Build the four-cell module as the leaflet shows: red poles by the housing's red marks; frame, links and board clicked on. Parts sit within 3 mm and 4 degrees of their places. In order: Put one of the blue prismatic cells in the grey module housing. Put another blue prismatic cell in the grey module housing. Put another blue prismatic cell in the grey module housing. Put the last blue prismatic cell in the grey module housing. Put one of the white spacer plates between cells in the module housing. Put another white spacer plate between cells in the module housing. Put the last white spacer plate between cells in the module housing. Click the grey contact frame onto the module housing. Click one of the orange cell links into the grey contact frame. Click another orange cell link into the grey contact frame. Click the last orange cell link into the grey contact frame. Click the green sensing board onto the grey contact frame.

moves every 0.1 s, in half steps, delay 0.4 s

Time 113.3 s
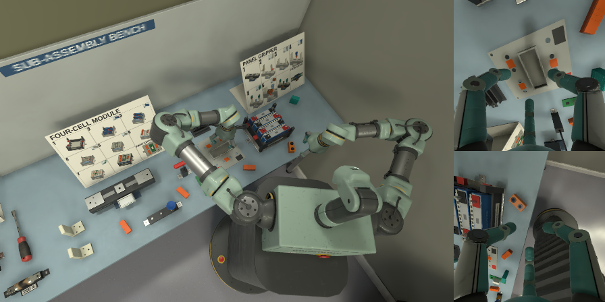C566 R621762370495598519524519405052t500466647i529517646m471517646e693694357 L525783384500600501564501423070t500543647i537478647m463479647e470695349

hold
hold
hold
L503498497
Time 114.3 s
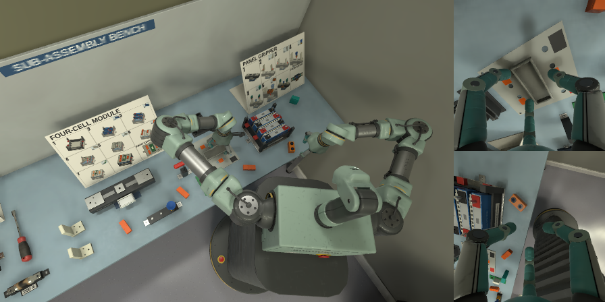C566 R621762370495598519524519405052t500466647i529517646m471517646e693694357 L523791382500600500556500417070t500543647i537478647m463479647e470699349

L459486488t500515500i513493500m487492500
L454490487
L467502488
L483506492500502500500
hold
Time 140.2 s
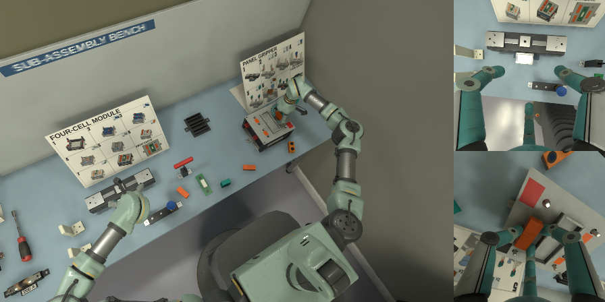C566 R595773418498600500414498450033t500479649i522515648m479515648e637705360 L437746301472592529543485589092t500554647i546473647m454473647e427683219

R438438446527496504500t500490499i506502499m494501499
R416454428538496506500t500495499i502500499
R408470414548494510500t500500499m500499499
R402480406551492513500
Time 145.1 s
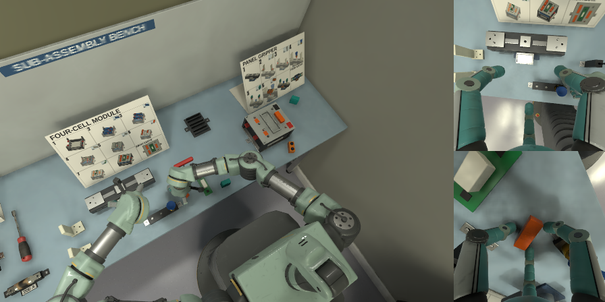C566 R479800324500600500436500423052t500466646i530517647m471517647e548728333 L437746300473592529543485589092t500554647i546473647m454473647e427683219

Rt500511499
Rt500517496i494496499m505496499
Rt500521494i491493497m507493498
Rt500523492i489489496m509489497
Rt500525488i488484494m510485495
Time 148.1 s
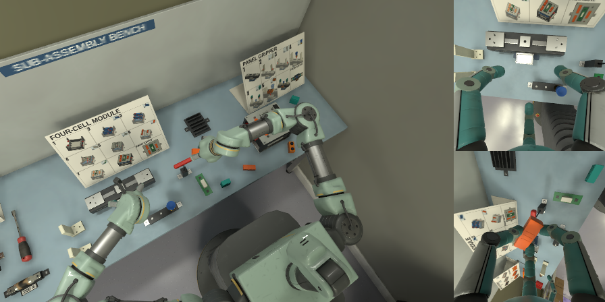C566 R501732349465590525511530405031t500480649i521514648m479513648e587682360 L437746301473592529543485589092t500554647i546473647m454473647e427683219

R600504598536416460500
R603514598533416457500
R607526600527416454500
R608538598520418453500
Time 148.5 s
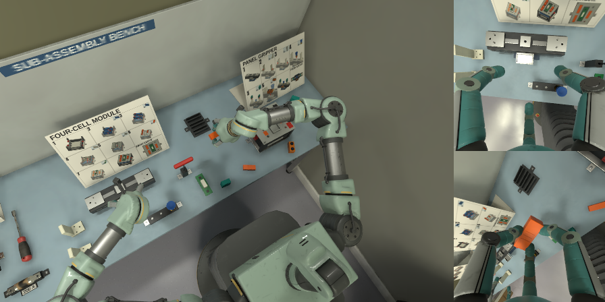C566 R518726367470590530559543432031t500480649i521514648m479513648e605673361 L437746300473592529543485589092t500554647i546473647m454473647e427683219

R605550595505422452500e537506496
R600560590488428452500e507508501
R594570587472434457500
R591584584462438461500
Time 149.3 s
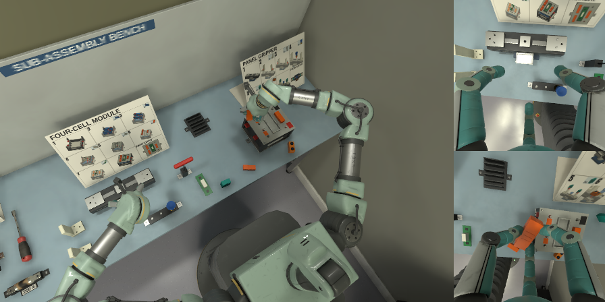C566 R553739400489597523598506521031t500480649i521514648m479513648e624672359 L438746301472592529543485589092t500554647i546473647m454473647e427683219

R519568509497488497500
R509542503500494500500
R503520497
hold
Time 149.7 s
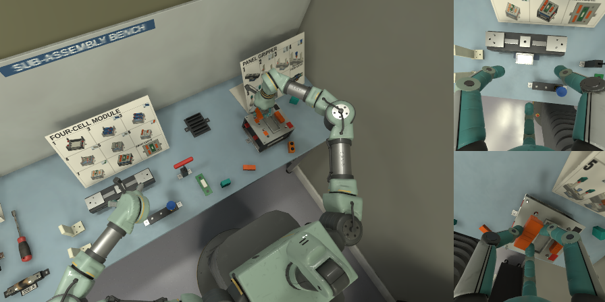C566 R566758412500600501588500547031t500480649i521514648m479513648e617683363 L437746301473592529543485589092t500554647i546473647m454473647e427683219

hold
R501498499
hold
hold
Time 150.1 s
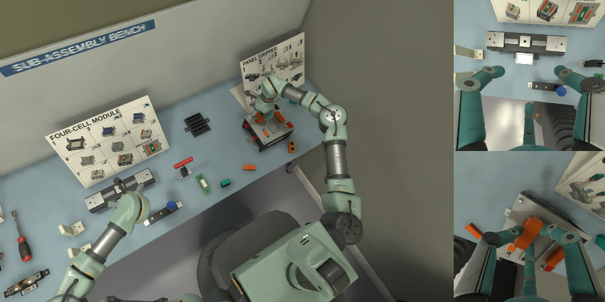C566 R568767413500600499585500552031t500480649i521514648m479513648e615689364 L438746301472592529543485589092t500554647i546473647m454473647e427683219

hold
hold
R501496496
R500496494
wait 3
R501504496500500503500
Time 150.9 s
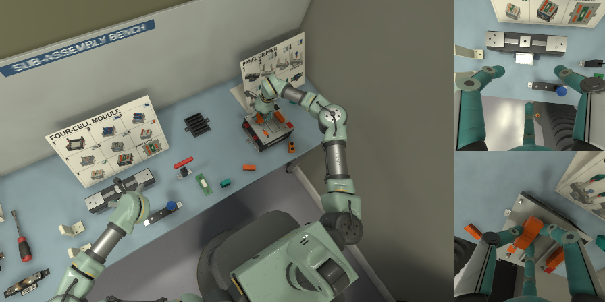C566 R568768413500600500585500552031t500480649i521514648m479513648e615690364 L437746301473592529543485589092t500554647i546473647m454473647e427683219

R501510496
R501516496499500504500
R501514496500500503500
R501516499
R501516496
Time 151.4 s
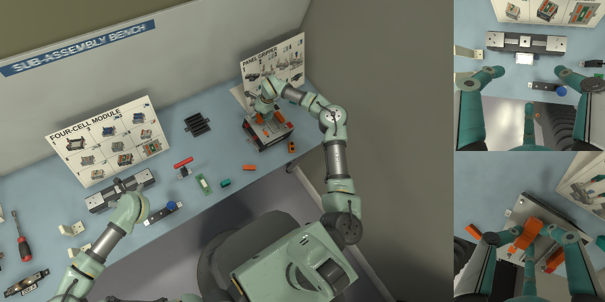C566 R568768413500600500585500552031t500480649i521514648m479513648e615690364 L437746301473592529543485589092t500554647i546473647m454473647e427683219

R500518497
R500516497
R500512497
hold
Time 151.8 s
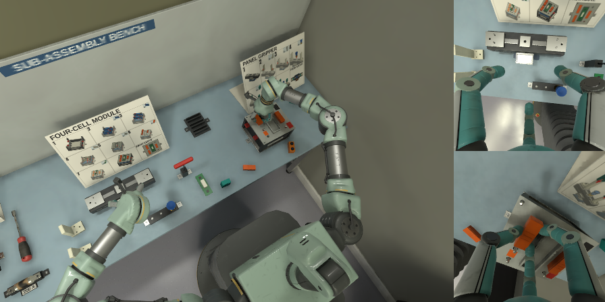C566 R568772413498600499585502552031t500480649i521514648m479513648e616692364 L437746301472592529543485589092t500554647i546473647m454473647e427683219

R501508496t500508496i498496498m502496498
Rt500512494i497494497m503495497
Rt500516492i496492496m504493496
Rt500514494i496494497m504494497
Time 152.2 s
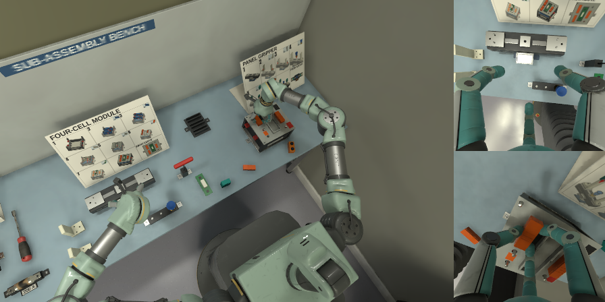C566 R568773413498600500585502552031t500480649i521514648m479513648e616693364 L438746300472592529543485589092t500554647i546473647m454473647e427683219

R503500497t500504499i499497500m501497500
R503492497t500498501i501499501m499499501
R503482497t500496501i502500501m498500501
R503468494t500496500i503500500m497500500
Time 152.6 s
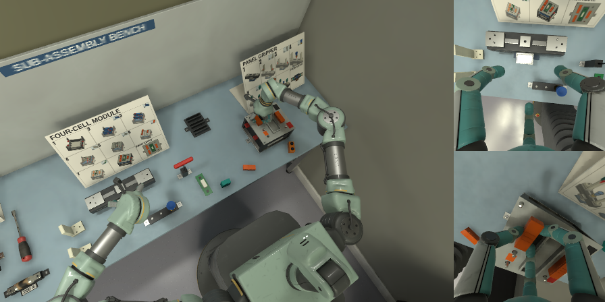C566 R568774413498600500585502552032t500481647i521516646m479515646e616693364 L437746301473592529543485589092t500554647i546473647m454473647e427683219

R500436486503494500500t500496500i504501500m496501500
R498412470507488501500t500487498i511504499m489504499
R495414448517478502500t500489499i508503500m492503500
R496432429527470504500i504500500m496501500
R492450415531462505500t500498500i499498500m501499500
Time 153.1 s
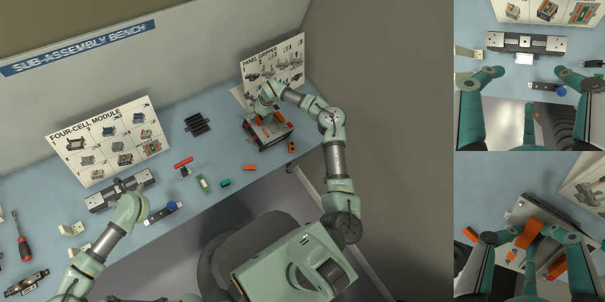C566 R568772413498600499585502552037t500477649i523517648m477516647e616692364 L437746301473592529543485589092t500554647i546473647m454473647e427683219

R489472398535450503500
R486496379538436501500t500501499
R481526363524424495500
R480554359501418484500m500499500
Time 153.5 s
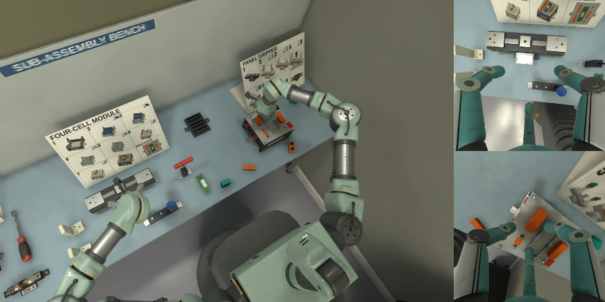C566 R567759406497600508579498561056t500466647i531519647m469519647e625682362 L437746300473592529543485589092t500554647i546473647m454473647e427683219

R479582366478420476500
R482608380464428471500
R485622400463442475500
R488628422471458484500e424566521
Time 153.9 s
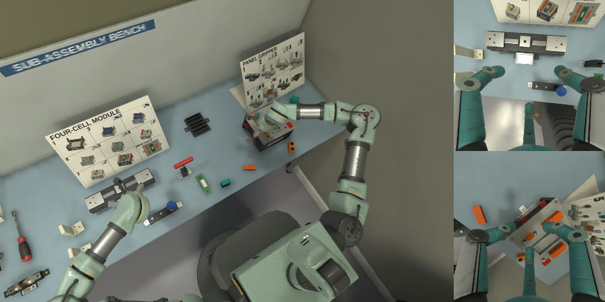C566 R564757388490596526554483583052t500466647i529517647m470518647e636678358 L438746301472592529543485589092t500554647i546473647m454473647e427683219

R495612448483474492500
R499582469491486497500
R504548487
hold
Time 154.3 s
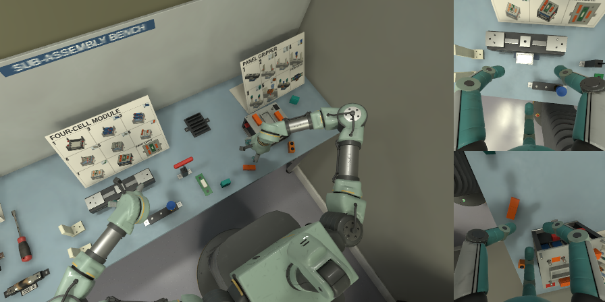C566 R561774366497600508511492599052t500466646i529517647m470517647e626684362 L437746301473592529543485589092t500554647i546473647m454473647e427683219

R501506499500498500500
hold
hold
hold
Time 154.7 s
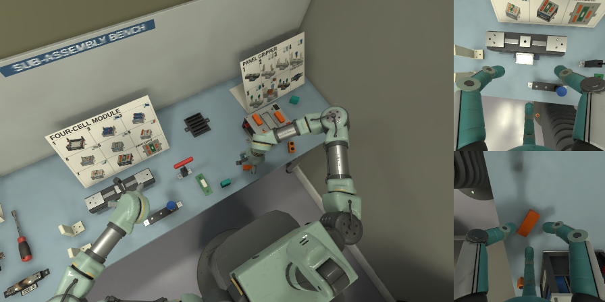C566 R560790360500600500499500600052t500466646i529517647m470517647e619693364 L437746301473592529543485589092t500554647i546473647m454473647e427683219

hold
hold
R503496500
hold
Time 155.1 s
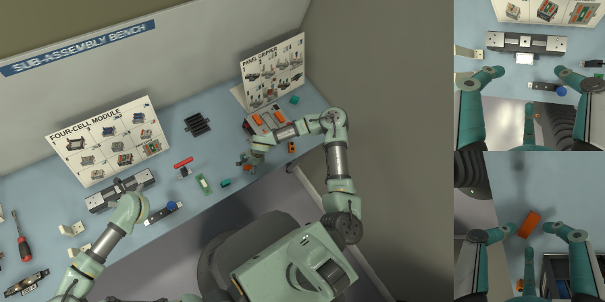C566 R560791360501600500498500600052t500466646i529517647m470517647e619693364 L437746301473592529543485589092t500554647i546473647m454473647e427683219

R503498500
R503498500
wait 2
R503518500
R503538500501502501500
R503550500
R501544499
R501528499
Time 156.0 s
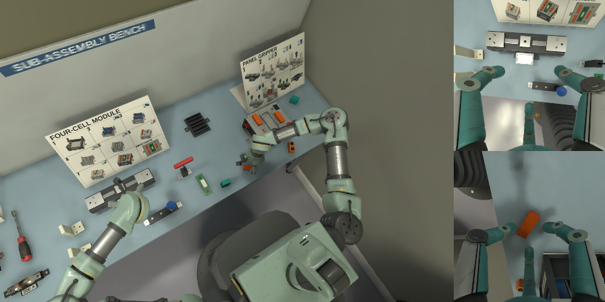C566 R560791360500600500498500600052t500466646i529517647m470517647e619693364 L437746301473592529543485589092t500554647i546473647m454473647e427683219

hold
hold
hold
hold
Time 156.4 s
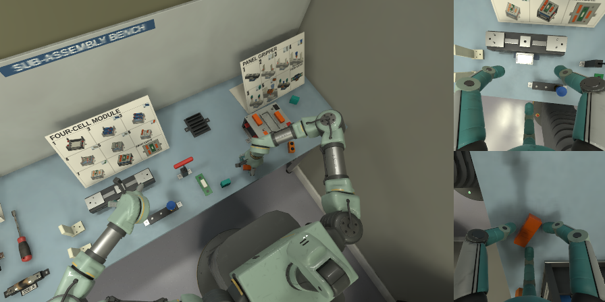C566 R560799360500600500499500600052t500466646i529517647m470517647e618698364 L437746301473592529543485589092t500554647i546473647m454473647e427683219

R501498499t500514501i490494499m510494499
hold
Rt500515501m509495500
Rt500511499
Rt500517496i495496500m506496500
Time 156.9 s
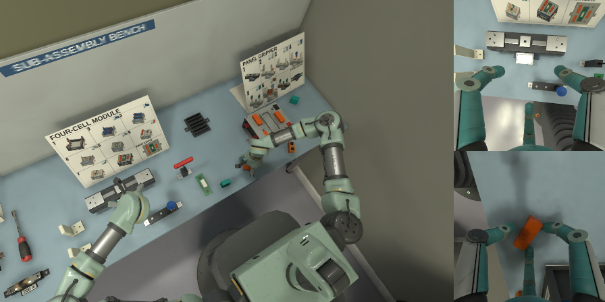C566 R560800360500600500499500600052t500466646i529517647m470517647e617699364 L437746300473592529543485589092t500554647i546473647m454473647e427683219

Rt500522493i493493499m508493499
Rt500524490i491489498m510490497
Rt500526486i490485495m511485494
Rt500526484i489481492m511482492
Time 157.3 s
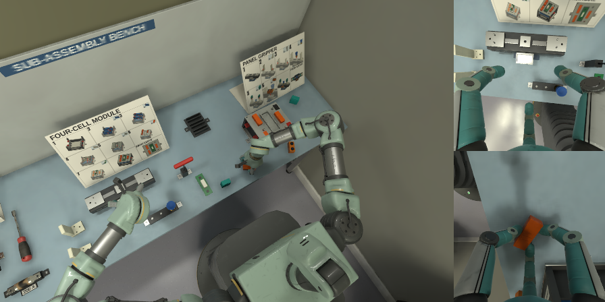C566 R560800360500600500499500600034t500479649i522515647m478514648e617699364 L437746300473592529543485589092t500554647i546473647m454473647e427683219

Rt500525485i490478492m509479492
hold
hold
hold
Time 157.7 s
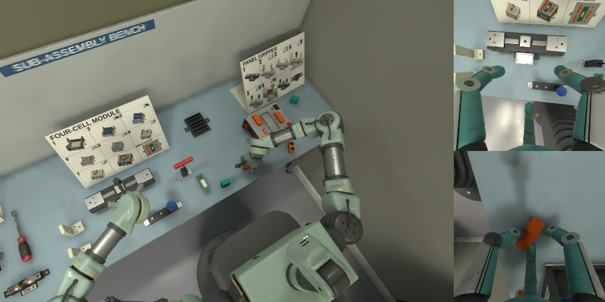C566 R560800360500600500499500600031t500483649i521516649m479517649e617699364 L437746300473592529543485589092t500554647i546473647m454473647e427683219

R503486497
R503466497500502500500
R503430503501508501500
R506400508503516503500
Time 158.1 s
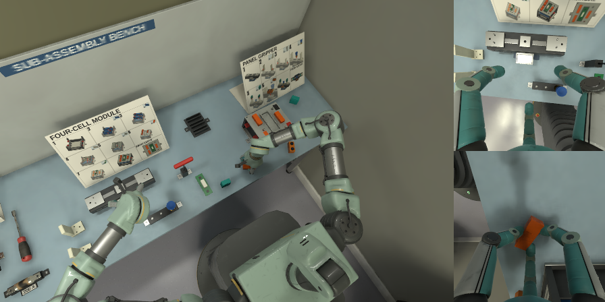C566 R560800360500600500499500600031t500481648i521515648m479515648e617699364 L437746301473592529543485589092t500554647i546473647m454473647e427683219

R518376528509530505500
R528366546513544507500
R541370567517562511500
R547380581516576512500
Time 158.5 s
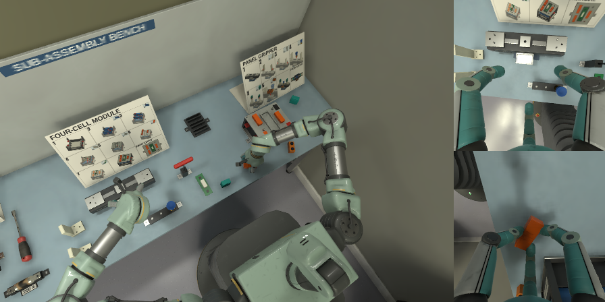C566 R560793361500600501501499600031t500481648i521515648m479515648e619696364 L437746301473592529543485589092t500554647i546473647m454473647e427683219

R552400594504586510500
R552422602493588504500
R552456608482584499500
R550490604477576495500
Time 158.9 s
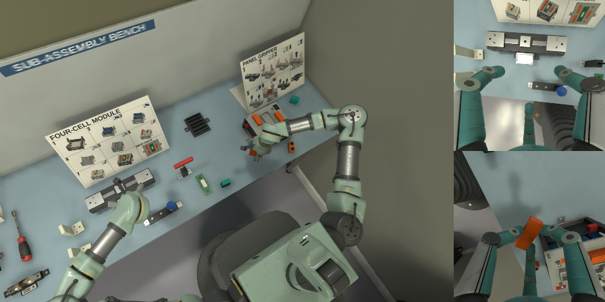C566 R565771369496599509529492595031t500481648i521515648m479515648e630684361 L437746300473592529543485589092t500554647i546473647m454473647e427683219

R540524580482556496500
R527546550489534497500
R515546522497516500500
R507532507
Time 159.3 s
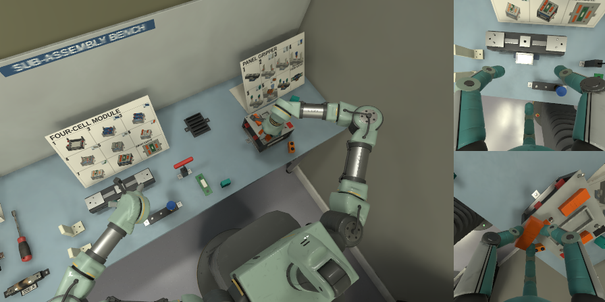C566 R574759387498600506572497569031t500481648i521515648m479515648e638680358 L438746301472592529543485589092t500554647i546473647m454473647e427683219

R504514498
hold
hold
hold
